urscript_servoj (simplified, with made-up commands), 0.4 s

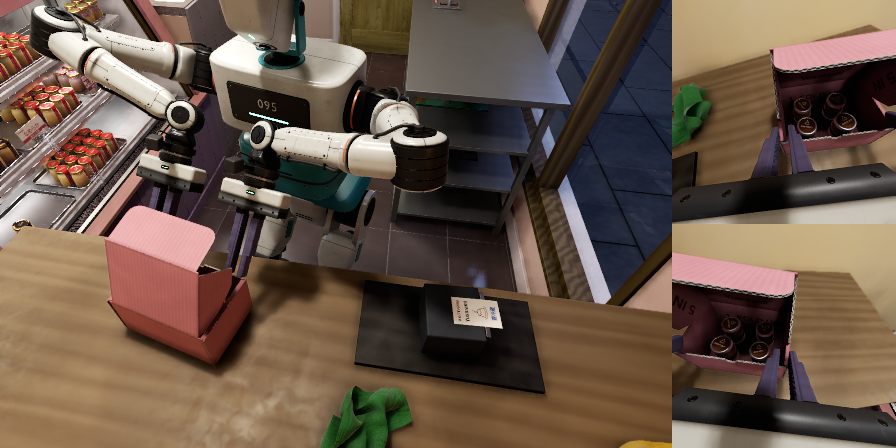R joints 124 31 -115 135 -118 75 108, 461 -103 136, 70 2 -72, 3 -100 0, 16. L joints 112 29 -103 134 -120 89 110, 455 91 136, 70 3 -71, 4 -100 0, 16. Torso joints 286. Base. Camera 812 452 767, -63 -27 -73, -40 91 1
right: servoj([2.1695, 0.5420, -2.0087, 2.3613, -2.0681, 1.3052, 1.8924])
right: rq_move(224)
left: servoj([1.9557, 0.5023, -1.7938, 2.3361, -2.0927, 1.5518, 1.9117])
left: rq_move(224)
set_torso([0.286])
set_base([0.000, 0.000, 0.0000])

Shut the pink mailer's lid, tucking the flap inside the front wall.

right: servoj([2.2403, 0.6297, -1.9443, 2.2976, -1.7141, 1.2703, 1.6416])
right: rq_move(216)
left: servoj([1.9806, 0.6189, -1.6806, 2.2996, -1.7980, 1.5035, 1.7361])
left: rq_move(216)
